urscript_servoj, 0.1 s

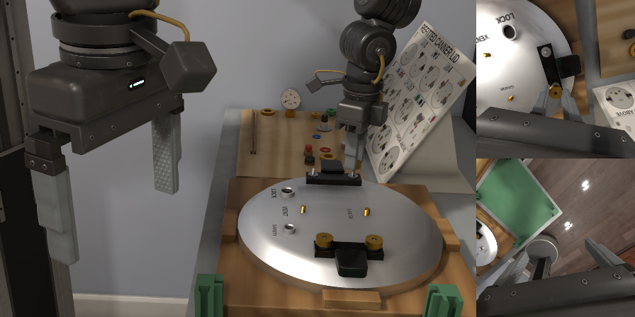R joints 100 44 -113 105 -72 3 150, 502 -329 335, 0 0 -100, 0 -100 0, 110. L joints 62 37 -92 83 -68 -20 132, 491 299 121, 0 0 -100, 0 100 0, 25. Torso joints 945. Base. Camera 777 -625 567, -45 78 -43, 86 50 2
servoj([1.7472, 0.7679, -1.9783, 1.8390, -1.2640, 0.0486, 2.6235]) # right
rq_move(0) # right
servoj([1.0741, 0.6461, -1.6057, 1.4521, -1.1805, -0.3499, 2.3124]) # left
rq_move(198) # left
set_torso([0.945])
set_base([0.000, 0.000, 0.0000])

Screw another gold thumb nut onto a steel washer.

servoj([1.7475, 0.7680, -1.9782, 1.8401, -1.2643, 0.0483, 2.6244]) # right
servoj([1.0674, 0.6486, -1.6041, 1.4444, -1.1670, -0.3442, 2.2984]) # left
rq_move(220) # left
set_base([0.000, 0.000, -0.0002])
